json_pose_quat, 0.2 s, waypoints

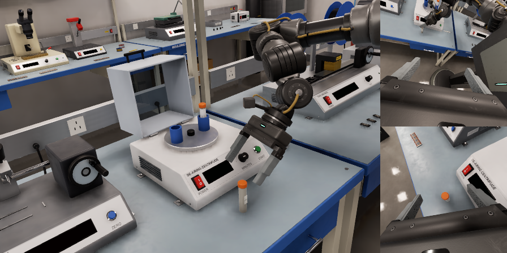R 478 -450 126, 66 -17 -73, -25 -97 0, 110. L 416 43 412, -26 -73 -63, -97 19 18, 110. Camera 971 3 545, -55 -72 -41, -77 64 -9
{"right": {"position": [0.478, -0.450, 0.126], "rotation": [0.045, 0.924, -0.120, 0.361], "gripper": 0.110}, "left": {"position": [0.416, 0.043, 0.412], "rotation": [0.376, 0.604, -0.672, 0.205], "gripper": 0.110}}

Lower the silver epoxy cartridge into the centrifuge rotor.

{"right": {"position": [0.486, -0.451, 0.100], "rotation": [0.042, 0.924, -0.116, 0.362], "gripper": 0.070}, "left": {"position": [0.416, 0.043, 0.413]}}
